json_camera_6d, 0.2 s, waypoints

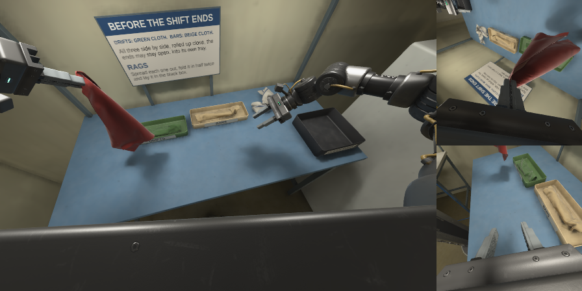R 171 -106 629, -75 45 49, -18 -85 50, 49. L -359 -161 369, 40 -15 90, -84 32 43, 2. Base. Head -3 57. Camera 670, 0 -54 -84
{"right": {"position": [0.171, -0.106, 0.629], "rotation": [-0.642, -0.287, -0.711, -0.179, -0.846, 0.503], "gripper": 0.049}, "left": {"position": [-0.359, -0.161, 0.369], "rotation": [0.356, 0.934, -0.003, -0.843, 0.323, 0.429], "gripper": 0.002}, "base": [0.000, 0.000, 0.000], "head": [-0.051, 1.001]}

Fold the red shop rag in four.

{"right": {"position": [0.169, -0.114, 0.631], "rotation": [-0.607, -0.310, -0.731, -0.186, -0.840, 0.510], "gripper": 0.049}, "left": {"position": [-0.316, -0.172, 0.374], "rotation": [0.350, 0.934, -0.079, -0.811, 0.344, 0.474], "gripper": 0.000}, "base": [0.000, 0.000, 0.000], "head": [-0.052, 1.001]}
